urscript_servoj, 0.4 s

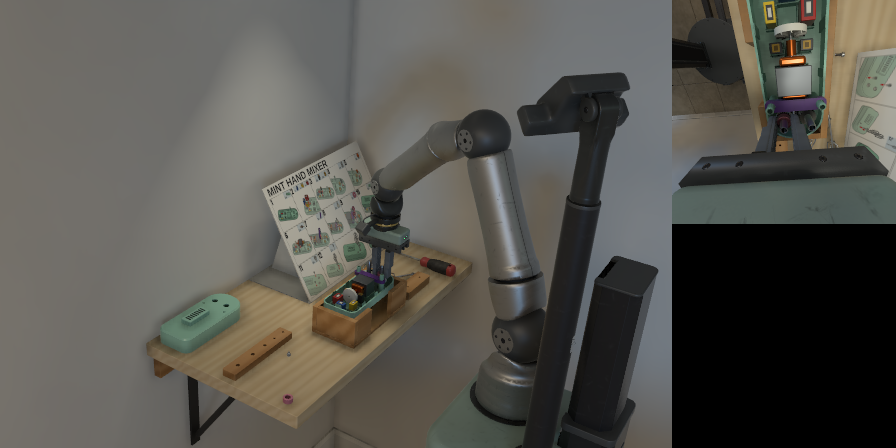R joints 20 19 -4 113 2 48 65, 455 -179 107, -1 0 -100, 100 0 -1, 19. Torso joints 528. Base. Camera -376 1331 1080, 48 -75 -44, -83 -55 4
servoj([0.3420, 0.3379, -0.0766, 1.9715, 0.0331, 0.8405, 1.1386])
rq_move(211)
set_torso([0.528])
set_base([0.000, 0.000, 0.0000])

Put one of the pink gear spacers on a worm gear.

rq_move(176)
